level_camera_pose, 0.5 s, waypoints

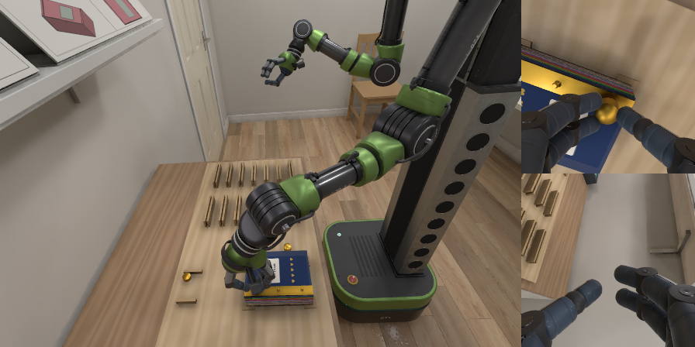R 1 325 992, -70 21 -68, -15 -98 -15, 11, tips 0 -14 145, 12 14 147, -12 14 147. L -59 565 313, 6 100 2, -97 7 -24, 13, tips 0 16 145, 12 -14 147, -12 -14 147. Base. Camera 1452, -4 62 79, 100 7 0
R500581498430521432485402485011t500500500i500500500m500500500 L485641328506600502403507476013t500500500i500500500m500500500 B500500500

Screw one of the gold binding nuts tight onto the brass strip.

Rm500499500 L485643328507600500400507495000t500494497i500507498m500507497
